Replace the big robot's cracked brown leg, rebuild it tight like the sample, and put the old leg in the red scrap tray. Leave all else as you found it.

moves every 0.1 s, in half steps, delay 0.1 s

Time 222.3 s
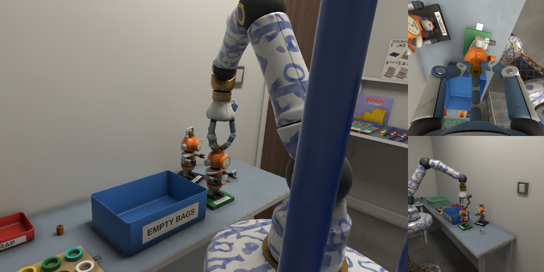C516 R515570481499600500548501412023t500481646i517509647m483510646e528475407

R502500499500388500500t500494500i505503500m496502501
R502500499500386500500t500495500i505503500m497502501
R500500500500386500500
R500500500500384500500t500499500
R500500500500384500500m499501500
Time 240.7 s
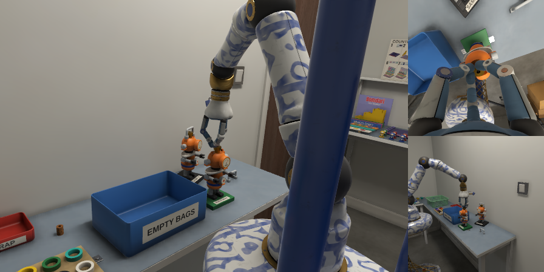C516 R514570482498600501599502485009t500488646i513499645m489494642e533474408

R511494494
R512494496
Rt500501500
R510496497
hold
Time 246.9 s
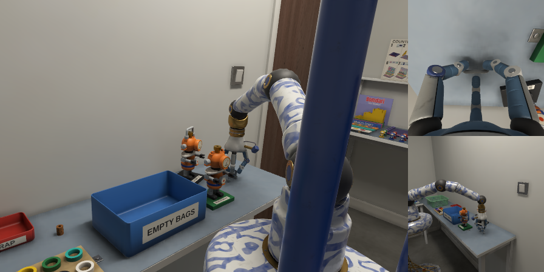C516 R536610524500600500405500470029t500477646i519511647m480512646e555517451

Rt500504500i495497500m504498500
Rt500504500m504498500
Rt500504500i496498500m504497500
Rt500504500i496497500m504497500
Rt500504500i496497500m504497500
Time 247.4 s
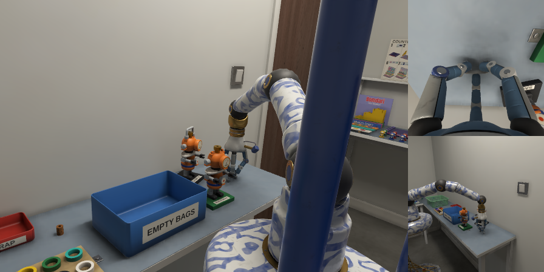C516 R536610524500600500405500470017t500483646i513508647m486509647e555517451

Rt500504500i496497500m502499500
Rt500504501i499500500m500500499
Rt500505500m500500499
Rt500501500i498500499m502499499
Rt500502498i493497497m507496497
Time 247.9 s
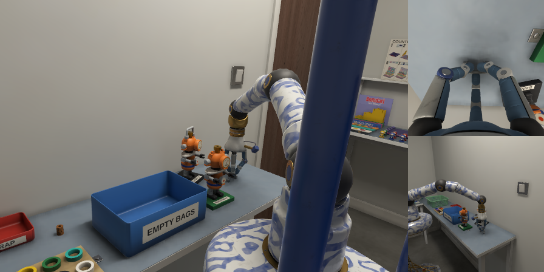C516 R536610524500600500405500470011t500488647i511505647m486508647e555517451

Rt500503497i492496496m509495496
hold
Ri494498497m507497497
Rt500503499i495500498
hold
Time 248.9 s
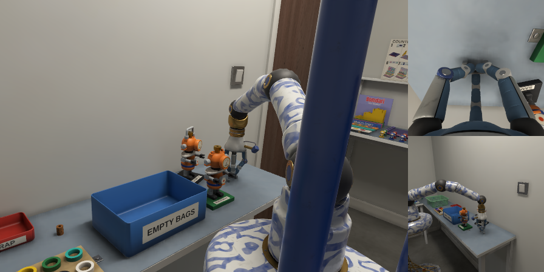C516 R536610524500600500405500470007t500489646i508503646m487507647e555517451

R499482498
R494468492i493500497
R489452483t500503498
R478434469
R469422455500502500500
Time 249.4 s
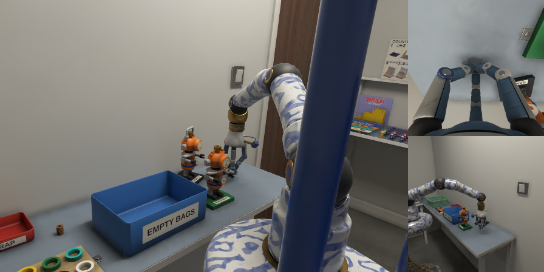C516 R535603522500600500405500470006t500490646i508503646m487507647e555511448

R462416446
R459416443
R458416441497502500500
R457416440
R455418438498502501500
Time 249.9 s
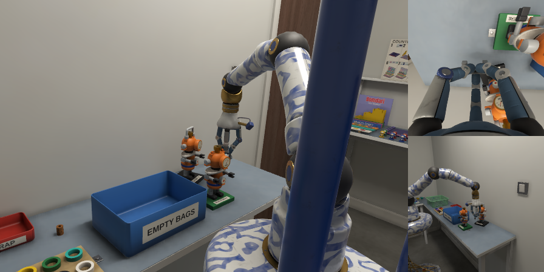C516 R527584510500600501404500471006t500490645i508503646m487507647e552492436

R458420439
R465424438498502501500i494501497m509494495
R470434434497502500500
R483452434i494497497m509495496
R495470437498502501500
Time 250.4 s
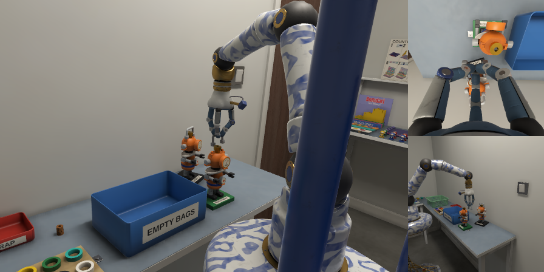C516 R516562492500600501404500473006t500490645i507503646m487507647e550478421

R505494449
R507516464
R505524481
R504520492499500498500i493500497
hold
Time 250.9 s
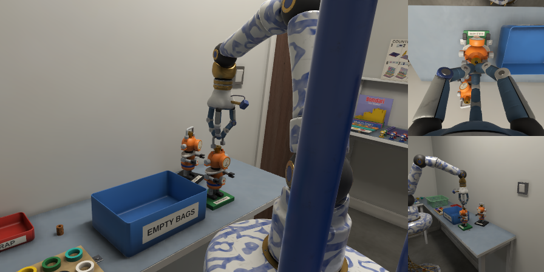C516 R516561480499600500404499474006t500489646i508502646m487507647e551472412

hold
hold
hold
R496502501500506500500
R492502499500510500500
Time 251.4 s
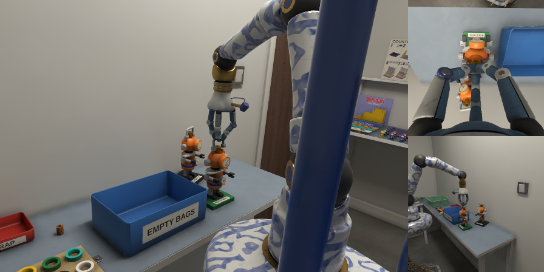C516 R516563480500600500403500474006t500489646i507502646m487507647e551472412

R493504498500508500500
R499506498500504500500
R500508500
R500508500
hold
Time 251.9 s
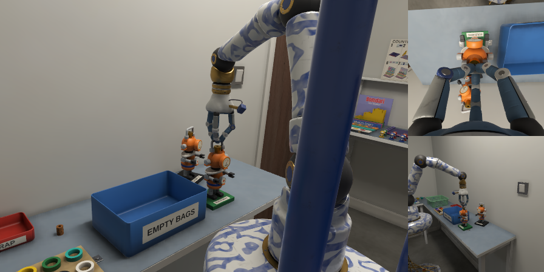C516 R515564480500600500402500479006t500489646i507502646m487507647e551473413

hold
hold
R500500500t500502499i497500498m504497498
Rt500500499i500499500m501500500
Rt500499500i501501500m499501500
Rt500498500i501501500m499501500
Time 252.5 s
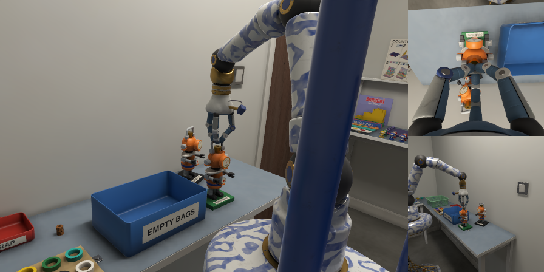C516 R515565480500600500402500479008t500489645i508502646m486507648e551473413

Rt500498500i502502500m498501499
Rt500497500i503502500m498501499
Rt500492500i509506500m494504499
Rt500493501i508506501m496503500
Ri506506501m498502500
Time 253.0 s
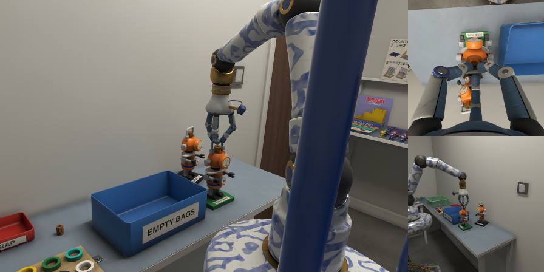C516 R515565480500600500402500479019t500483646i514506646m482510646e551473413

hold
R503496500500498500500
R507488502500494500500i501501500
R505482503500492500500
R499482506500494500500
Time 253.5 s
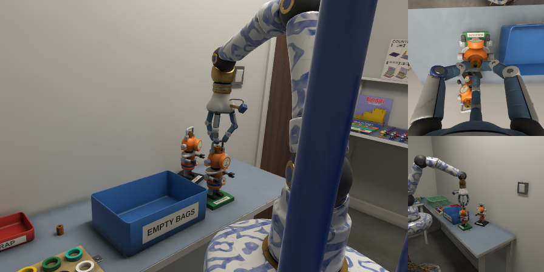C516 R516563480500600500403500476026t500480646i518510647m481511647e551473412

R497486505
R498494504500498500500
hold
hold
Rt500505500i495497500m504498500
hold
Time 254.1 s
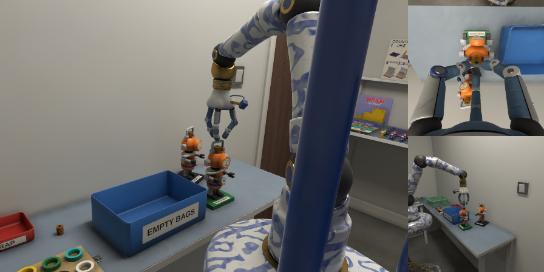C516 R516561481500600500403500474026t500480646i518510647m481511647e551473412

Rt500505500m504498500
Rt500505500i495497500m504497500
Rt500505500i495497500m504497500
Rt500505500i495497500m504497500
Rt500505500i495497500m505498500
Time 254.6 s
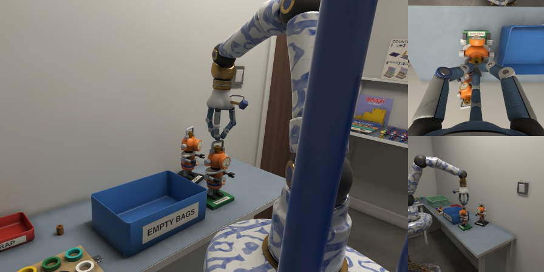C516 R516561481500600500403500474012t500487647i512507647m487507647e551473412

Rt500505500i495497500m505498500
Rt500505500i495497500m505498500
Rt500504500i496498499m505497500
R500502500t500502499m503498499
R500508500t500505498i492495496m506496497
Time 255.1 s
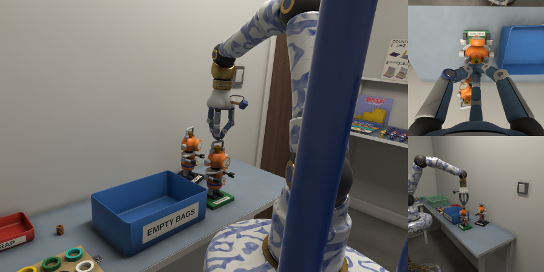C516 R516561481500600500403500474000t500493647i507504648m492505648e551473412

R500512500
R500516500
R500520500t500505497
R501526502t500513493i485491490m515492490
R500524503t500528480i467480469m533481470
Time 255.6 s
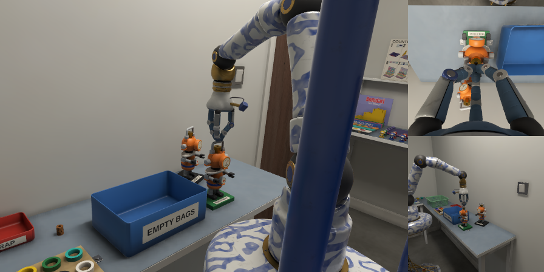C516 R516563481500600500404500474000t500493647i505503647m493504647e551473413

R500518503t500539465i457474444m543475445
R498508504t500540462i456473439m544475441
R500496503t500537466i457474445m542476447
R500490503t500533471i461476453m539478454
Rt500516487i477485478m523487478
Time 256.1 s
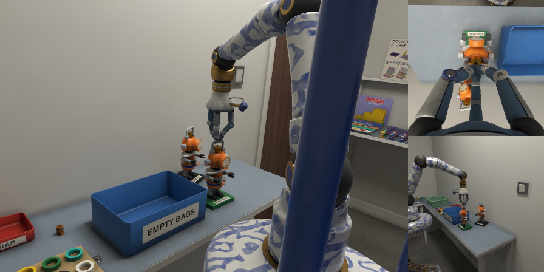C516 R516563481500600500403500474000t500496645i504504646m495503646e551473413

R500496500t500493499i504500497m498501497
Rt500484501i514507500m488507500
Rt500486502m488508502
hold
hold
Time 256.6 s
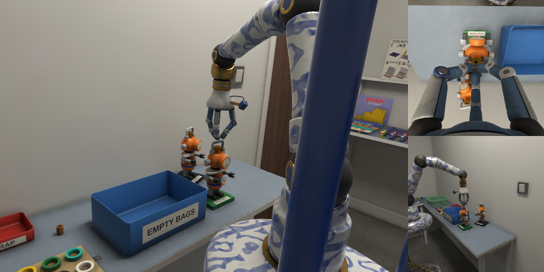C516 R516562481500600500403500474010t500485645i511506645m489506644e551473413

Ri502501501
R503504497
R506510495
R506514495
R503516497
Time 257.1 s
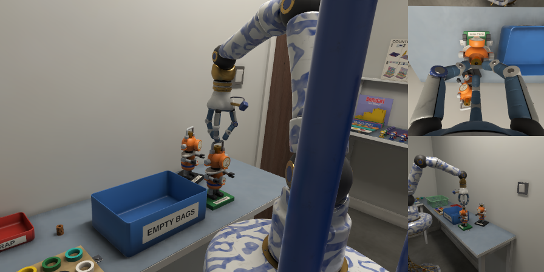C516 R516563481500600500403500474026t500479647i518511647m482510647e551473412

R500514500
hold
R500502500
hold
hold
Rt500505500i495497500m505497500
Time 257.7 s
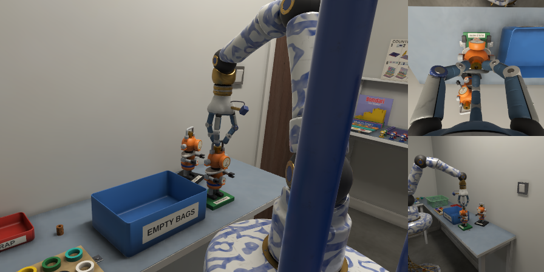C516 R517565480500600500403500474026t500479647i518511647m482510647e551473413

hold
Rt500505500i495497500
Rt500505500i495497500m505497500
Rt500506500i495497500m505497500
Rt500506500i495497500m505497500
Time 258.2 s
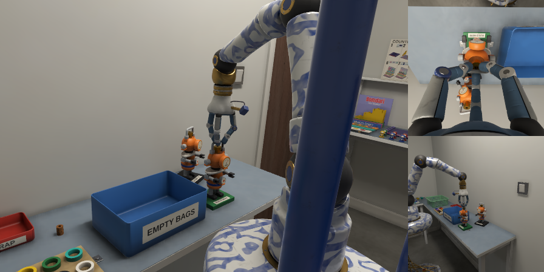C516 R517565480500600500403500474014t500485647i512507647m487507647e551473413

Rt500507499m500500499
Rt500508499i499500499
Rt500508499
Rt500505498i495498498m506497498
Rt500504497
Rm506496498
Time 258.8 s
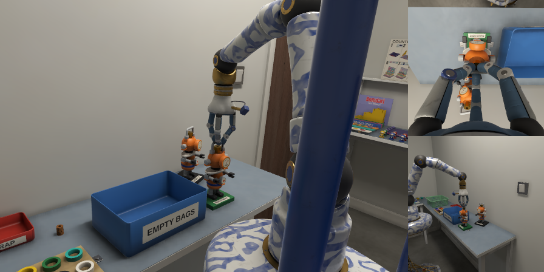C516 R517565480500600500403500474008t500490648i509505647m487508647e551473413

R497498500
R498496501
R498492501
R498490501
hold
hold
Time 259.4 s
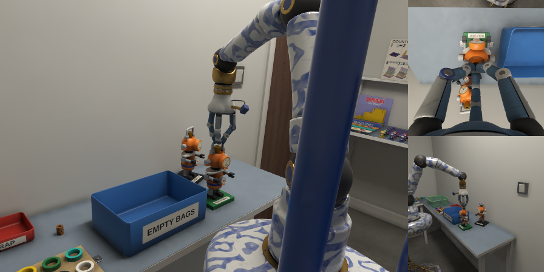C516 R517564480500600500403500474007t500489648i508504647m487507648e551473413

R498496501
hold
hold
Rt500502499i499500499m504498498
Rt500495500i504504500m499501499
Rt500489499i510507500m494504499
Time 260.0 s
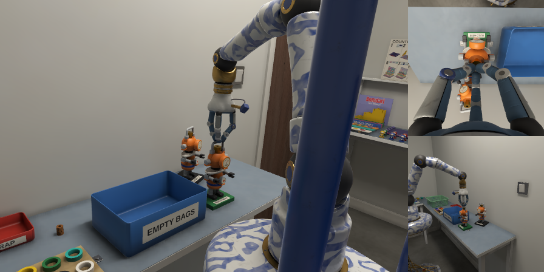C516 R517564480500600500403500474005t500490647i507503646m488507647e551473412

Rt500487500i512508501m492505500
Rt500490500i510506501m493504500
hold
Rt500499500
hold
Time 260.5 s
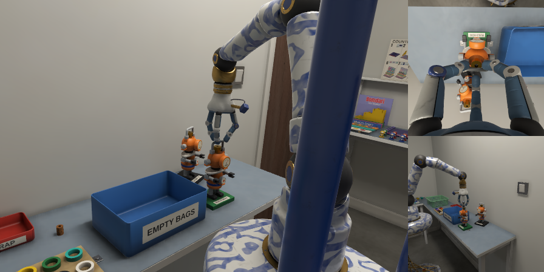C516 R517564480500600500403500474029t500477647i519511647m481511647e551473413

hold
hold
R500486500
R500472500
R499456498
R493450495501500502500t500499500m499501500
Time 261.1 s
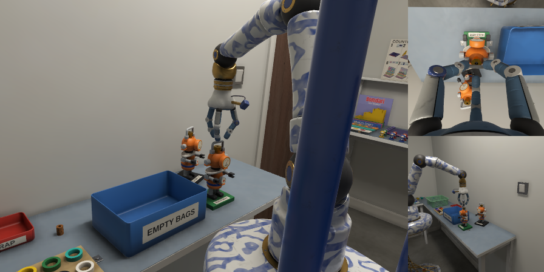C516 R517560480500600500403500474030t500477647i520512647m480511647e551472412

R475462484503500503500
R453482471501500504500
R432506454502500506500
R418520446503500507500
R413526439503500507500
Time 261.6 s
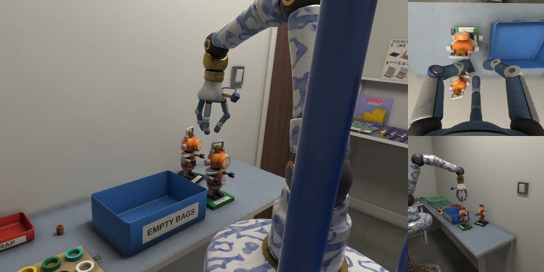C516 R506555473496600502404497474032t500476647i520512647m479512647e550470406

R411528441502500509500e485498491
R412530442502500509500
R414530444503500507500
R412530442503500507500
R411530441502500509500
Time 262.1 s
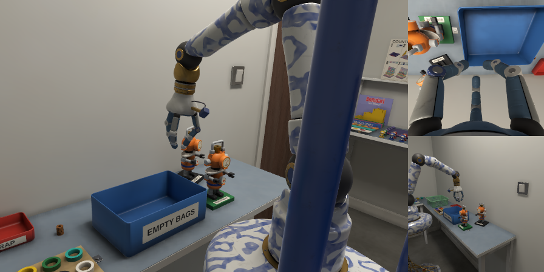C516 R482563457490599505404492474032t500476647i520512647m479512647e544469403

R412532442502500509500
R412532442502500509500
R412530442505500509500
R414530441505498509500
R414530441503498507500
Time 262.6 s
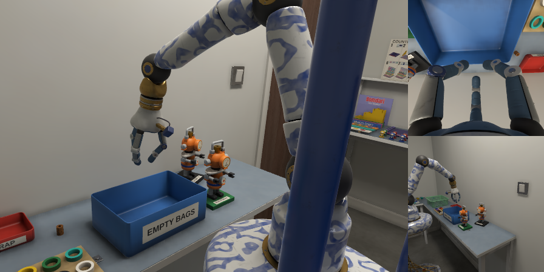C516 R459571442484598508405486474032t500476647i520512647m479512647e535471404

R412532442502500509500
R412532442502500509500
R412532442502500509500
R414534444503500507500
R415540445505500509500
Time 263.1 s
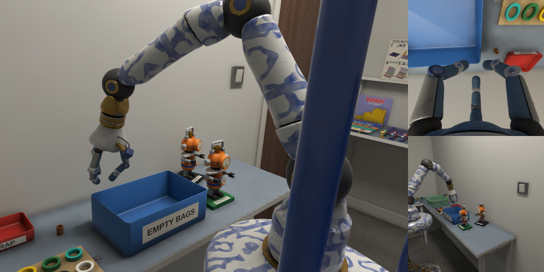C516 R436580426478597509406481473032t500476647i520512647m479512647e520477404

R420550449505500509500
R428562458503500510500
R444574476503498510500
R462576492503498507500
R483560504502500506500
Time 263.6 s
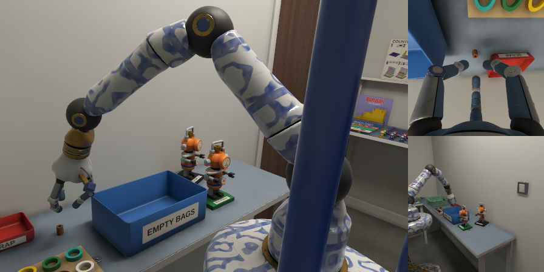C516 R418596416471595512407475472032t500476647i520512647m479512647e503488401

R495540507
R502518506501500504500
hold
hold
hold
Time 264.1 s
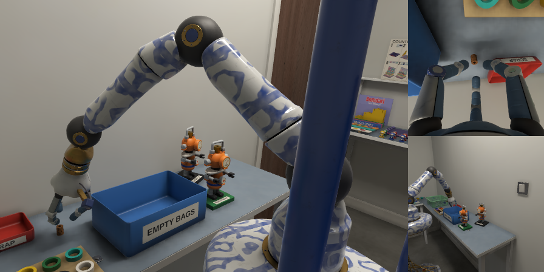C516 R416603417468594513408473472032t500476647i520512647m479512647e498492401

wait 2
R495510507
R490524510
R486534514
R484538515
R486534514
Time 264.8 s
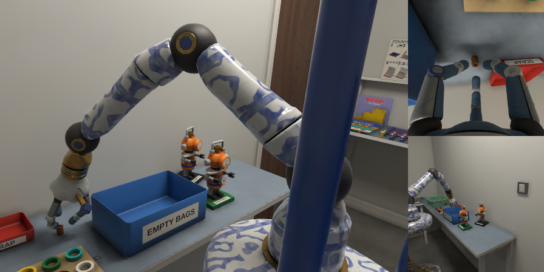C516 R414608419468594513408473472032t500476647i520512647m479512647e496496402

R489530509
R493524503
R494518502
R497512503
hold
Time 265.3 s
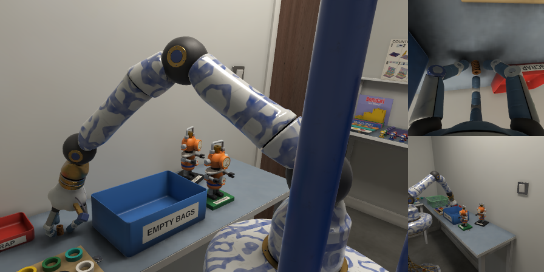C516 R411615421468594513408473472032t500476647i520512647m479512647e492502404

hold
Rt500503500i497498500m502498500
Rt500505500i495497500m504497500
Rt500505500
Rt500505500i495497500m504498500
Rt500505500i495497500m504498500
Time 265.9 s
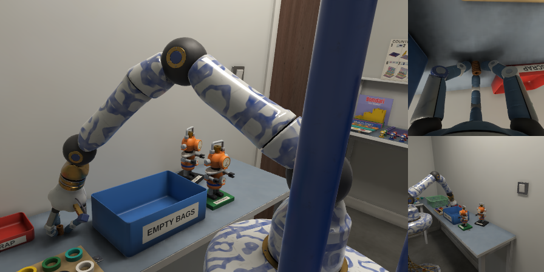C516 R411615421468594513408473472022t500481647i516509647m483510647e492502404

Rt500505500i495497500m504498500
Rt500505500i495497499m504497500
Rt500501500i498499499m501499500
Rt500503498i494497497m505497497
hold
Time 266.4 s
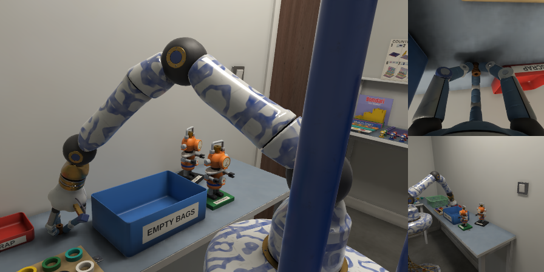C516 R411615421468594513408473472015t500485647i512507647m485508647e492502404

Ri495497498m504498498
hold
Ri496497498m503499499
hold
hold
R500486500t500505498i494495496m506497497
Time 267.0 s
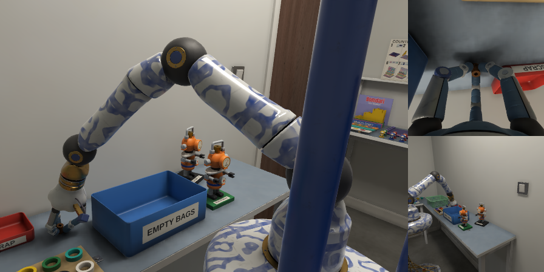C516 R411615421468594513408473472013t500485646i511507647m486508646e492502404

R499472498
R490454498501498502500
R479444496503496503500t500506497
R452442488505494506500
R427448479506494511500
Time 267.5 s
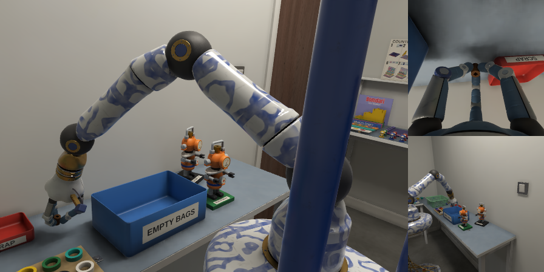C516 R409607420467593514409472471013t500485646i511506646m487508646e494499403

R408466469507494512500
R401480464507492512500
R404492464506492511500
R414496467506494511500
R437498476506496508500
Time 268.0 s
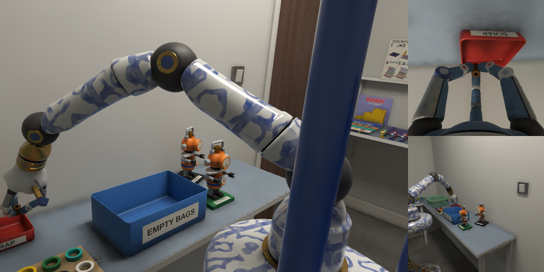C516 R387598413458589516413466464012t500486646i511506646m487508646e486507397

R461498483
R481498492
R494500499500500503500
hold
R501500502
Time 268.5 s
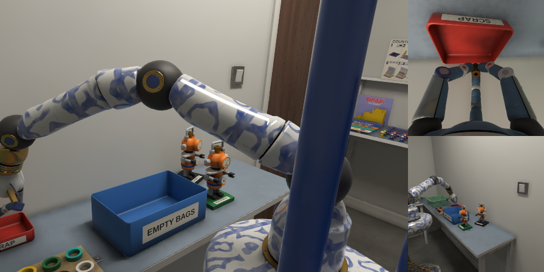C516 R377598409455587517415464461012t500486646i511506646m487508646e481514393

R500502500t500505498m505496497
R498512501
R497526505
R497542505
R495552504
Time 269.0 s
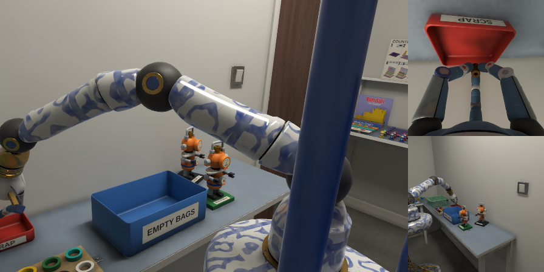C516 R377601409454587517415463461012t500486646i511506646m487507646e481515394

R498550501
R500544500
R500532500
R500520500t500504498i496496498m504498498
R500510500t500501499i499499499m501499499
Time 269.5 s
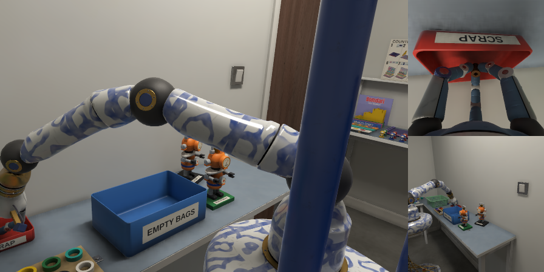C516 R376613410454587517415463461012t500485646i511506646m486507646e478523393

Rt500499500i501500500m499500500
Rt500499500i501501500m499501500
Rt500498500i501501500m498501500
Rt500498500i502501500m498501500
Rt500496500i503502500m496502500
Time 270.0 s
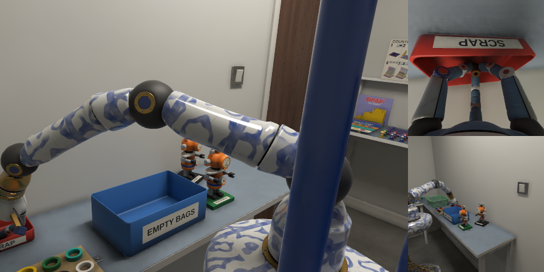C516 R376614410454587517415463461016t500484646i513507647m485508646e478523393

Ri505503500m498502500
hold
Rt500499500
Rt500499500
hold
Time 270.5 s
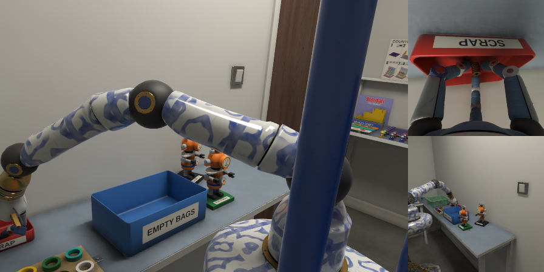C516 R376614410454587517415463461025t500480646i518510647m482510646e478523393

Rm499501501
hold
hold
R500486500
R500472500
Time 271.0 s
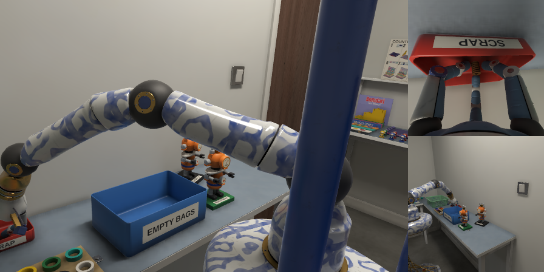C516 R376614410454587517415463461026t500479646i518510647m481510647e478523393

R500452500
R502438499
R505428496
R509424492
R517422483
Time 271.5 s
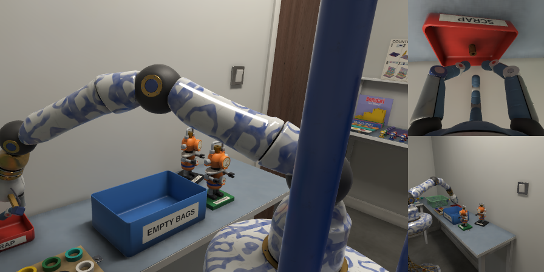C516 R377599409454587517416463461026t500479646i518510647m481510647e480516393

R526420474e532436495
R532422469
R532428469
R524446476
R516464485
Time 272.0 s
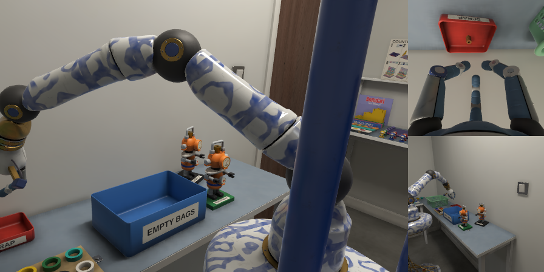C516 R383579402454587517416463461026t500479646i518510647m481510647e489499391

R506484495
R502494499
R500500500
hold
hold
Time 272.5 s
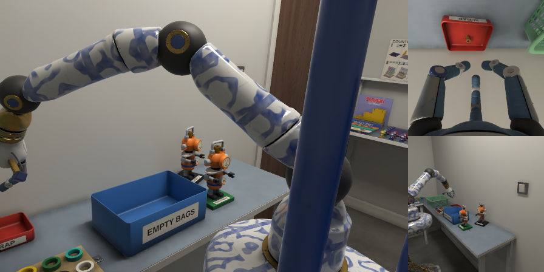C516 R385576401454587517415463461026t500479646i518510647m481510647e491496390

hold
hold
hold
hold
hold
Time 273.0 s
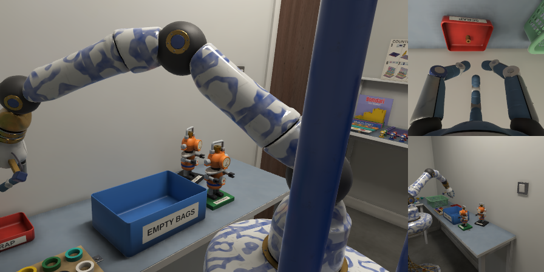C516 R385576401454587517415463461026t500479646i518510647m481510647e491496390

done
